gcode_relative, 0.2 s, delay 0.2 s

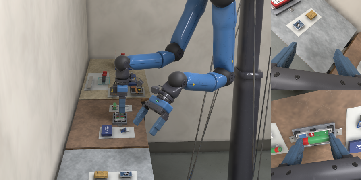R 503 55 65, 2 -2 -100, 0 100 -2, 63. L 420 474 136, 60 33 -72, 56 -83 8, 94. Base. Camera 510 1962 751, -4 -95 -30, -100 4 -1

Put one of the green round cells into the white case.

T1 G91 G1 X0.5 Y-0.1 Z-2.4 A0.0 B0.0 C0.0 S53.7
